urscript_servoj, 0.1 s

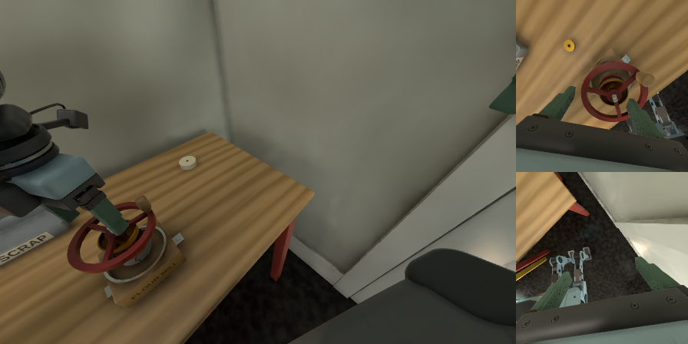R joints 56 131 11 112 -40 104 -156, 299 -399 344, 0 0 -100, 0 -100 0, 110. L joints 147 40 -94 111 -70 94 37, 460 167 165, 0 0 -100, -55 -84 0, 89. Torso joints 304. Base. Camera 223 -29 410, 69 -26 -68, -35 -93 0
servoj([0.9748, 2.2780, 0.1944, 1.9480, -0.6919, 1.8215, -2.7197]) # right
rq_move(0) # right
servoj([2.5574, 0.7065, -1.6417, 1.9402, -1.2177, 1.6433, 0.6541]) # left
rq_move(49) # left
set_torso([0.304])
set_base([0.000, 0.000, 0.0000])

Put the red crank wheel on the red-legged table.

servoj([2.5478, 0.7095, -1.6437, 1.9477, -1.2257, 1.6326, 0.6535]) # left
set_base([0.000, 0.000, -0.0002])
